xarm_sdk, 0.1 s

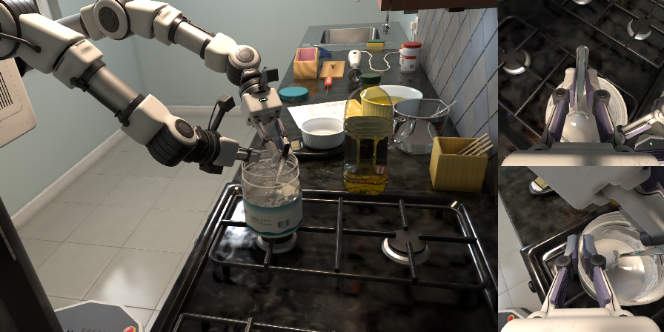R 748 36 180, 43 75 -50, 86 -50 0, 5. L 822 -16 215, 45 -65 -62, -82 -57 0, 12. Camera 945 -688 567, -24 84 -48, 97 22 -9
right.set_servo_cartesian([748.3, 36.2, 179.9, -179.9, -59.8, 59.7])
right.set_gripper_position(48)
left.set_servo_cartesian([822.2, -16.2, 215.1, 179.6, -52.0, -55.0])
left.set_gripper_position(105)

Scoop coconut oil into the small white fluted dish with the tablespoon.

right.set_servo_cartesian([748.6, 36.5, 178.7, -180.4, -59.6, 60.1])
right.set_gripper_position(0)
left.set_servo_cartesian([823.0, -17.1, 216.9, 179.6, -49.4, -54.9])
left.set_gripper_position(2)
